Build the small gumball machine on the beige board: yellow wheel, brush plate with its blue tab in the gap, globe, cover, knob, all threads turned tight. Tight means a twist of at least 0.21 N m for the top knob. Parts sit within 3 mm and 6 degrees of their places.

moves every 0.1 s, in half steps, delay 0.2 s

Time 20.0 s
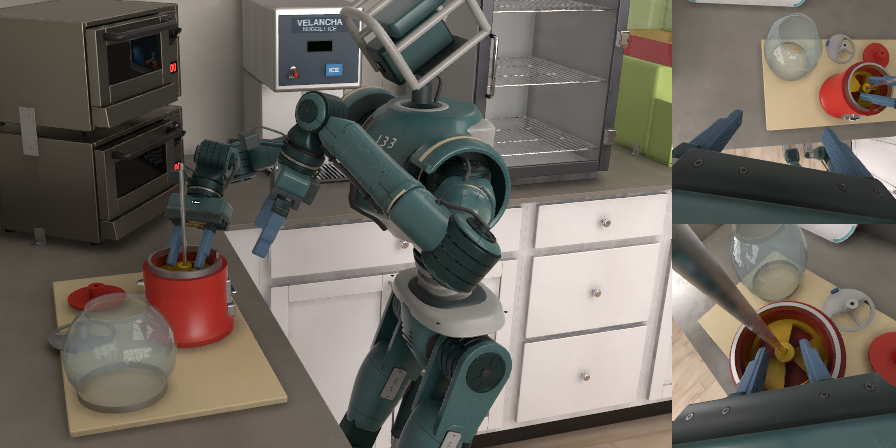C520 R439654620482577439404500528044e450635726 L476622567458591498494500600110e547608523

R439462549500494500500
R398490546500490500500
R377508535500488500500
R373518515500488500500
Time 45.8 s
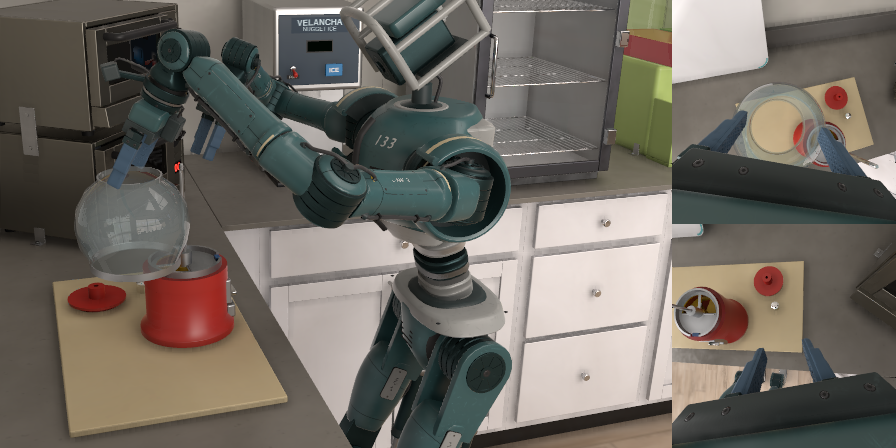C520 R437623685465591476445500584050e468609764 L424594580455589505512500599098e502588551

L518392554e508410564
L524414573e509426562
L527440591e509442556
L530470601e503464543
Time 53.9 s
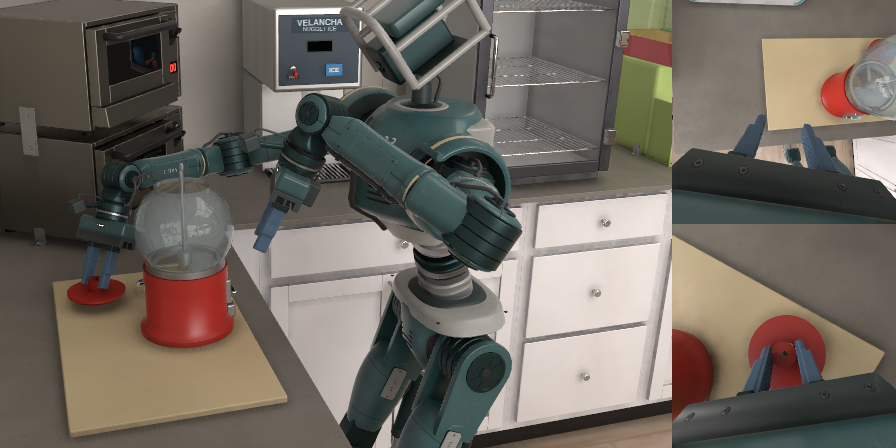C520 R390676643480589460411501545031e449632723 L476623566458591498495500600050e554600523

R508386494
R516384490
R521382488
R528382484
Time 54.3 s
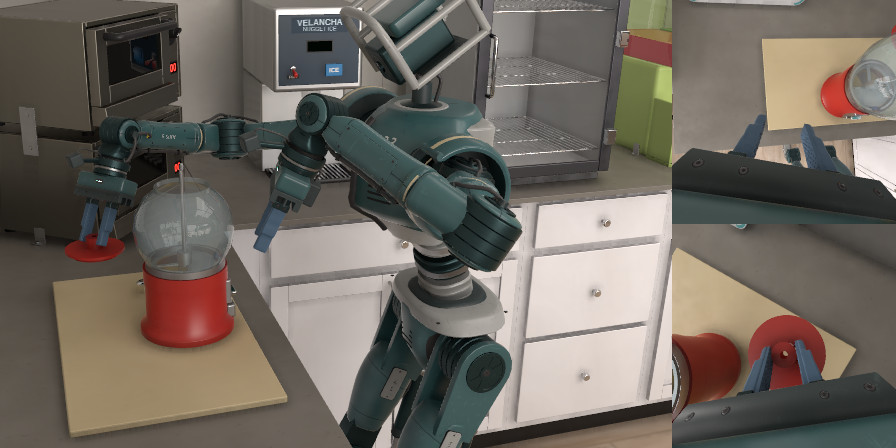C520 R391652642480589460411500545031e447622723 L476623566458591498495500600050e554600523

R534382482
R536382480
R536382480
R541386478
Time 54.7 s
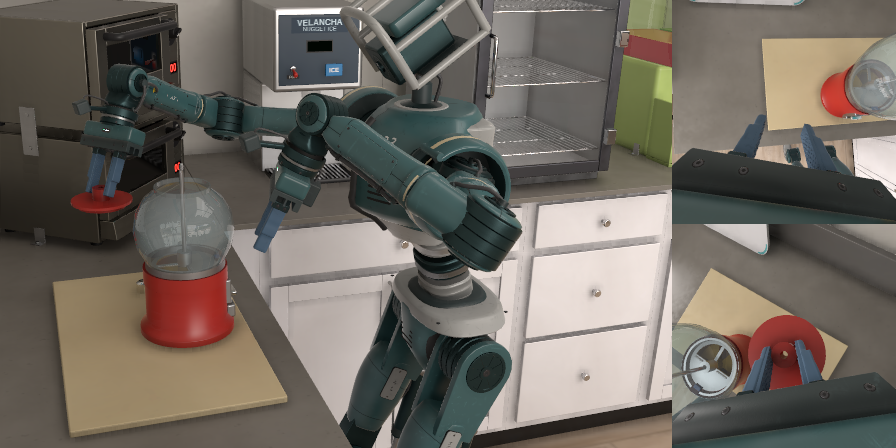C520 R397626639480589460411500545031e445610719 L476623566458591498495500600050e554600523

R546394475
R561418468
R577444458
R583472454498498499500
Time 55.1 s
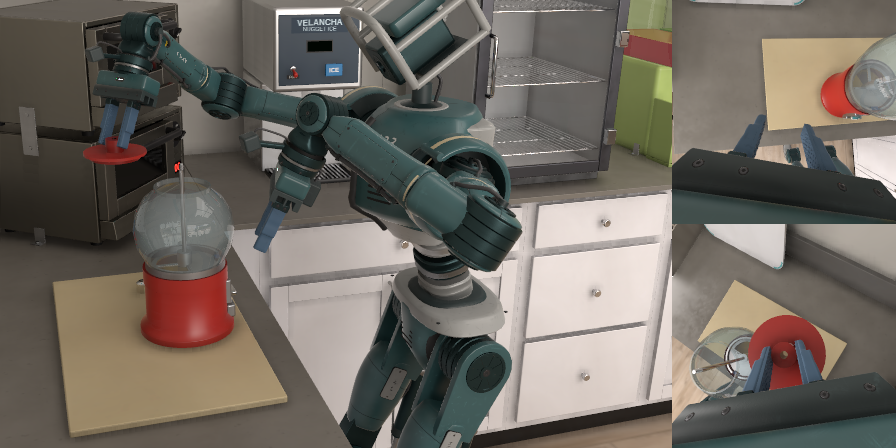C520 R407602634480590460411500545031e446596712 L476623566458591498495500600050e554600523

R585492454
R585504454
R580506457
R564506466
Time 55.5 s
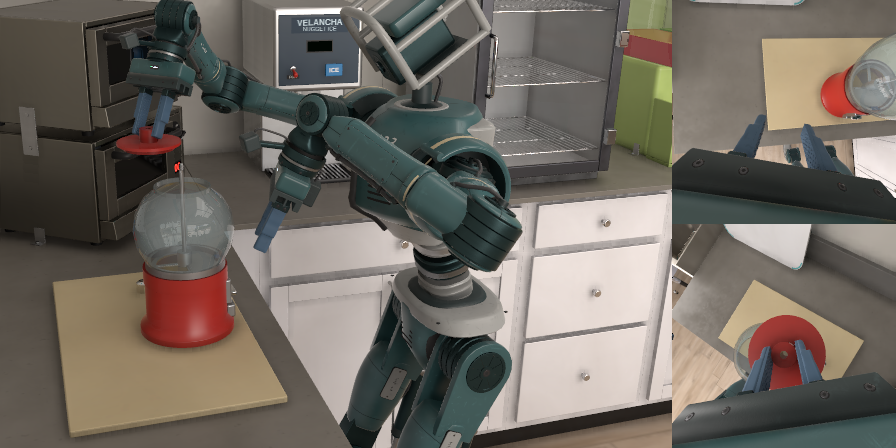C520 R425597624480589460411500545031e447592708 L476623566458591498495500600050e554600523

R541504478
R520502490
R505500497
hold
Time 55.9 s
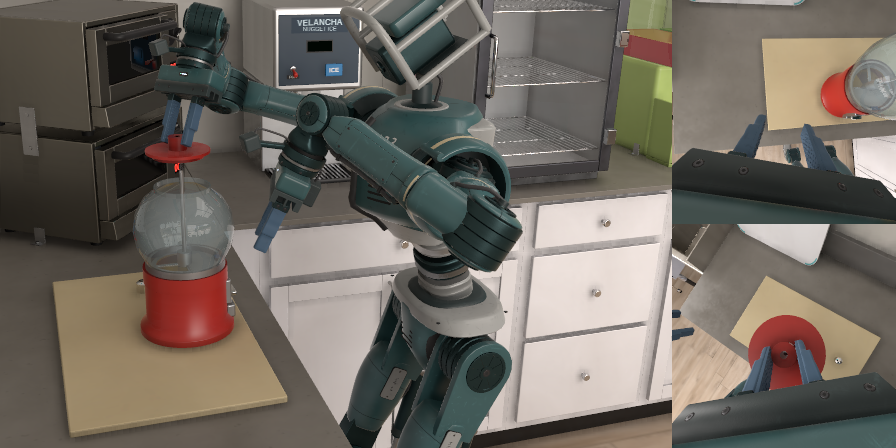C520 R438599618480589460411501545031e447591703 L476623566458591498495500600050e554600523

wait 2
R500502500
R502506501
R501510503502500501500
R501510503
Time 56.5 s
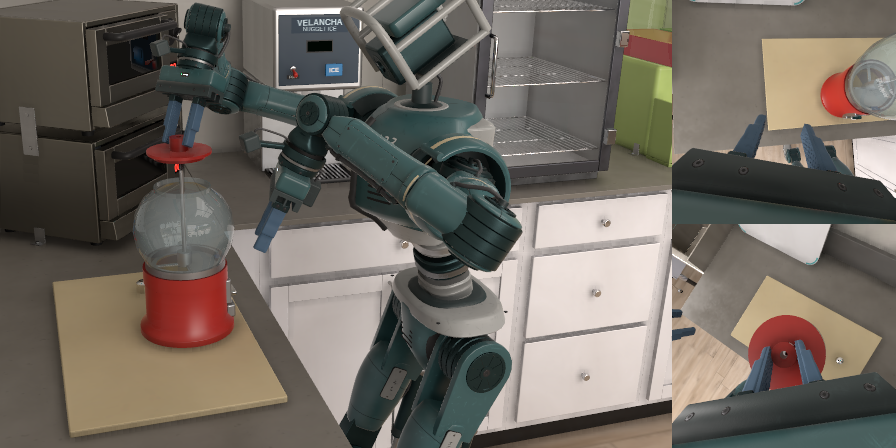C520 R438599617481589459411501545031e447592703 L476623566458591498495500600050e554600523

R501510503
R502510501
R500510500
R500510500
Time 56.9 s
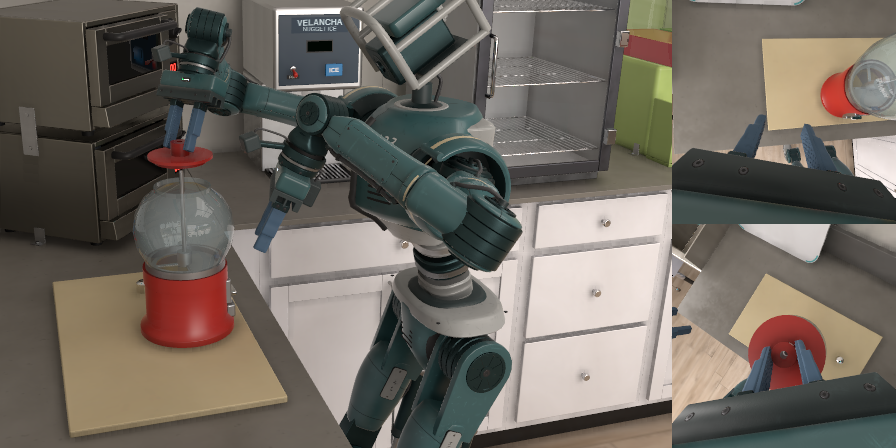C520 R438601618480590460410500545031e447592704 L476623566458591498495500600050e554600523

R500510500
R500510500
R500510500
R502510501
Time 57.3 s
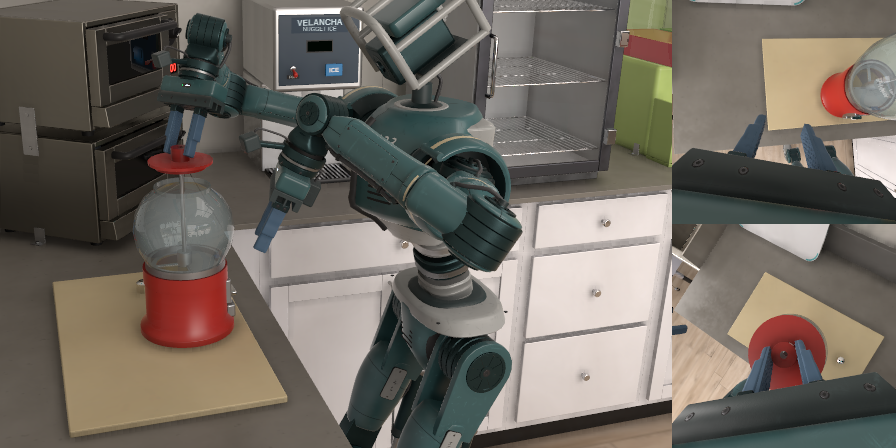C520 R438604618480590460410500545031e447594704 L476623566458591498495500600050e554600523

R502508501
R500508500
R500510500
R500510500
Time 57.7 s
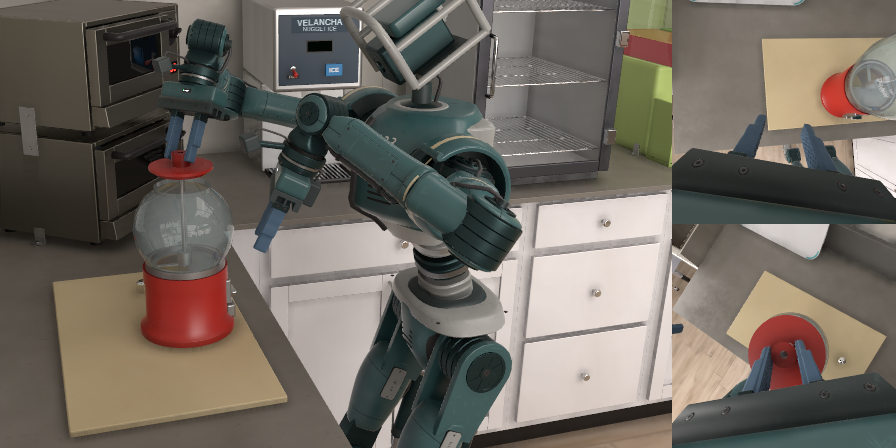C520 R438606618480590460410500545031e446595705 L476623566458591498495500600050e554600523

R500508500
R500510500
R500510500
R499510502
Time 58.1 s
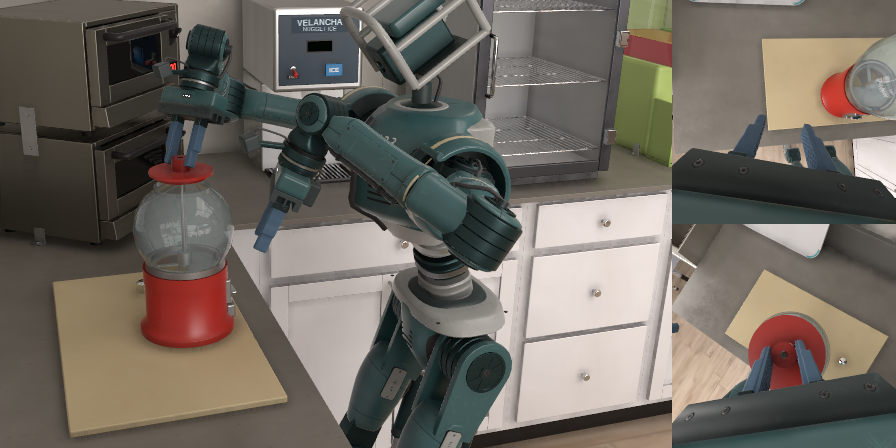C520 R438608618480590460410500545031e446596705 L476623566458591498495500600050e554600523

R500510500
R500510500
R500508500
R500510500
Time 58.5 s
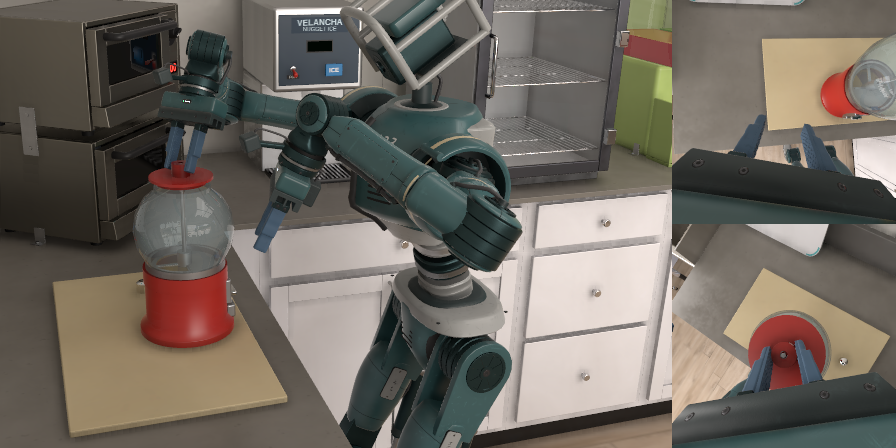C520 R438611618480590460410500545031e446598706 L476623566458591498495500600050e554600523

R500510500
R500510500
R500508500
R500506500
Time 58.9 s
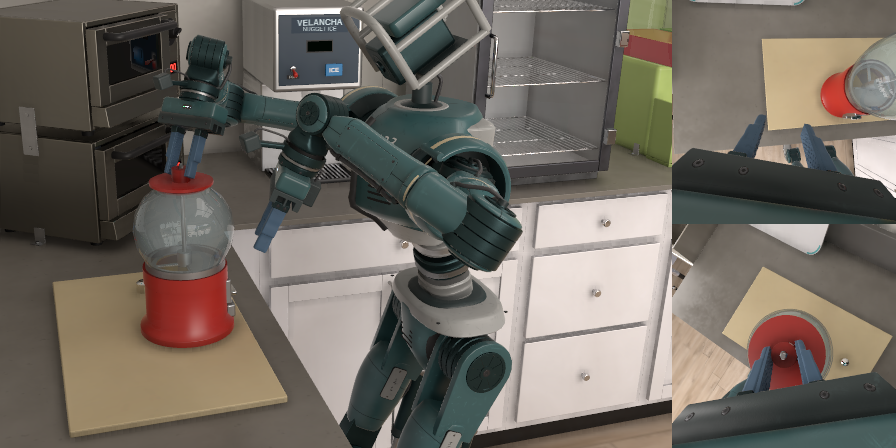C520 R438613618480590460410500545031e446599706 L476623566458591498495500600050e554600523

hold
R500500500
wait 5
R500500500500500500520
hold
hold
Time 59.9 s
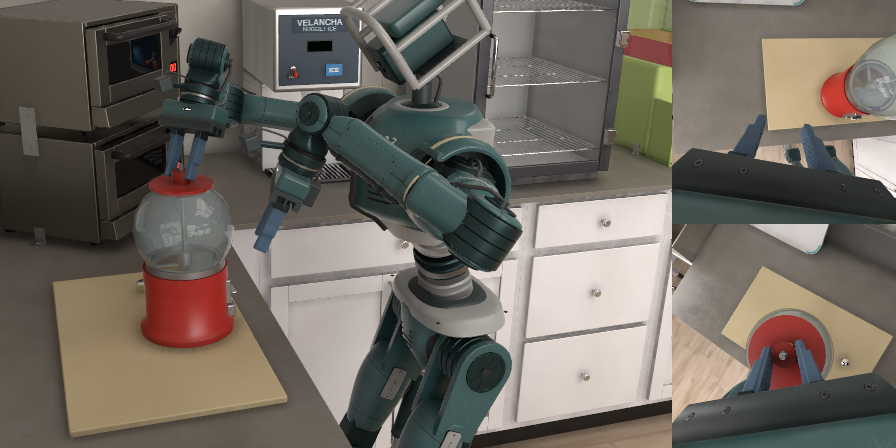C520 R438614618480589460410500544034e445600707 L476623566458591498495500600050e554600523

hold
hold
R501490503
R504474508
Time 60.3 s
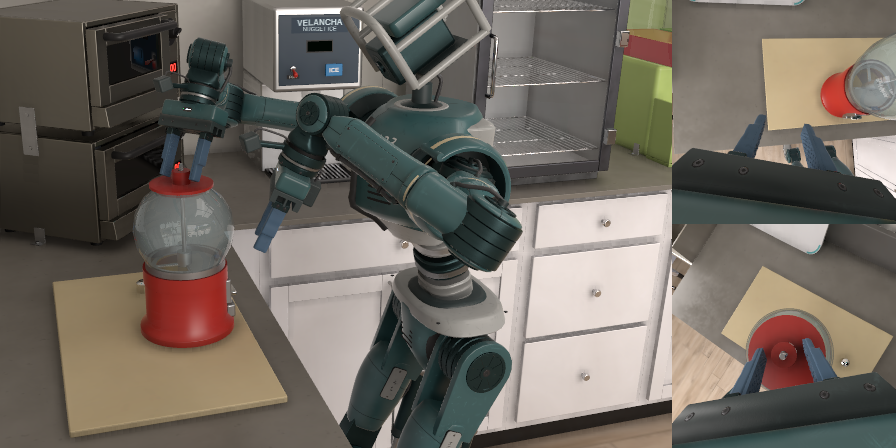C520 R438614618480589460410500545051e445600707 L476623566458591498495500600050e554600523

R503450522500502500500
R497426541500506500496
R480420567500512500500e511454542
R458432594501518498500e516452566
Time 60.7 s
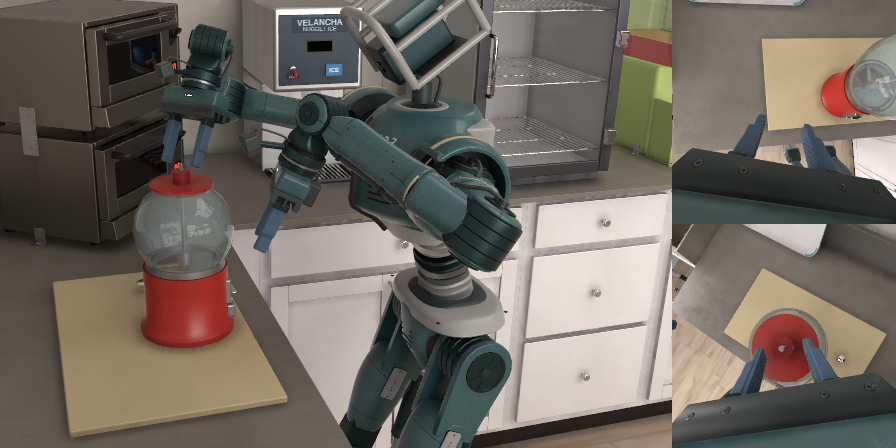C520 R438606621480589460411500546051e446597707 L476623566458591498495500600050e554600523

R446470604501524498500e514480578
R441520603503530499500
R446572579503530497500
R460608550503526499500
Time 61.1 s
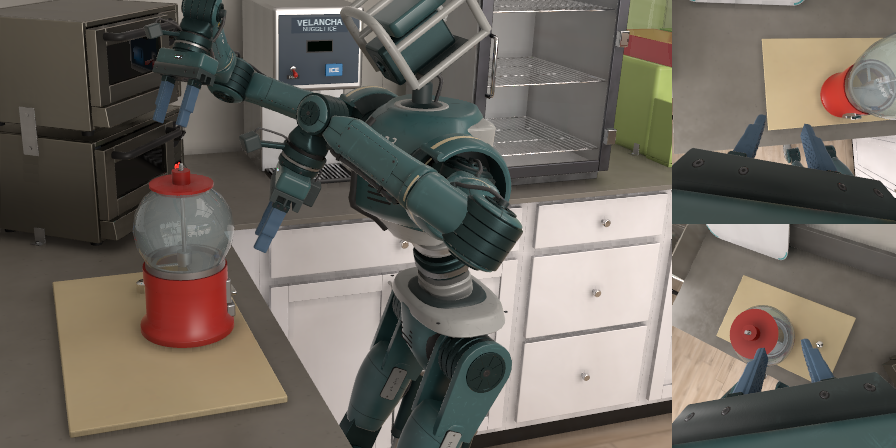C520 R429595641474590464419500559047e449589720 L477623566458591498495500600050e554600523

R470628528503520499500
R475632519501518498500
R475632519500518500500
R477632520502518501500
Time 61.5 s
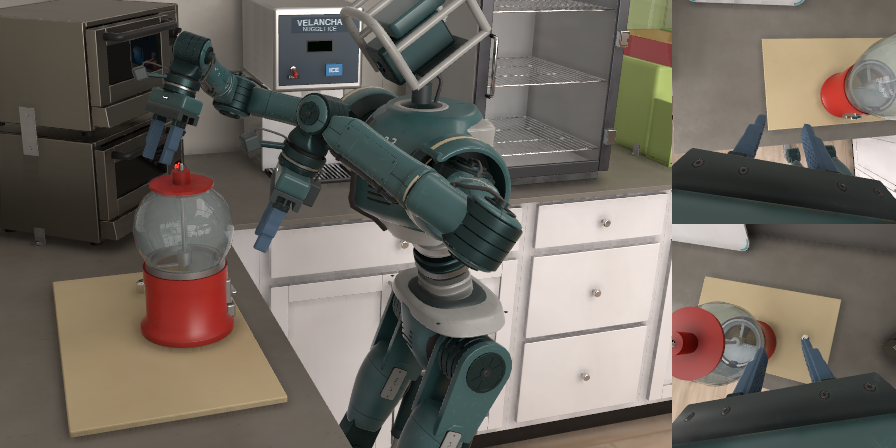C520 R420619651470591471431501573047e449601733 L477623566458591498495500600050e554601523

R477632518503518499500
R477632518501518498500
R477628518500518500500
R479620518502518501500
